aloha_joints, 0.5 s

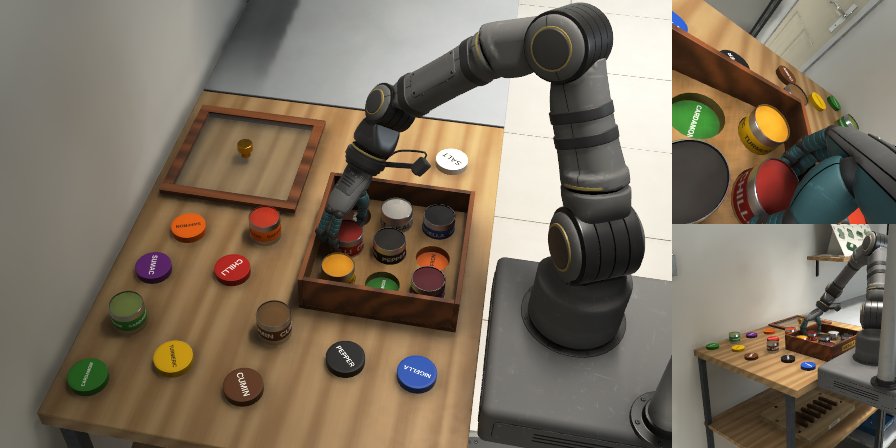R joints 65 27 36 115 31 45 -110, 417 -104 872, 0 0 -100, 58 82 0, 45, tips 13 10 104, 18 68 105, 3 66 105. Torso joints 516. Base. Camera 233 846 1887, 14 -68 -72, -98 -20 -1
[1.135, 0.465, 0.630, 2.014, 0.549, 0.787, -1.921, 0.55, 0.013, 0.010, 0.104, 0.018, 0.068, 0.105, 0.003, 0.066, 0.105, 0.516, 0.000, 0.000, 0.000]

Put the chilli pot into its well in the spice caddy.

[1.134, 0.461, 0.631, 2.014, 0.550, 0.788, -1.918, 0.62, 0.013, 0.007, 0.104, 0.018, 0.070, 0.105, 0.003, 0.070, 0.105, 0.516, 0.000, 0.000, 0.000]
